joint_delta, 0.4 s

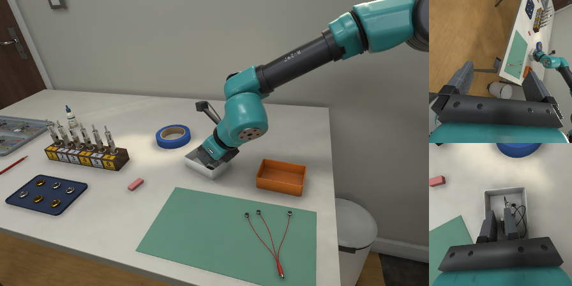R joints -2 67 54 122 -28 51, 892 -142 825, 64 -11 -76, -18 -98 0, 17. L joints 23 3 137 126 18 60, 454 312 1029, 79 -15 -60, 28 -78 56, 94. Camera 599 346 1236, 40 -74 -55, -90 -43 -8

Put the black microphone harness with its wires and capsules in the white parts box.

R478428566454498553541
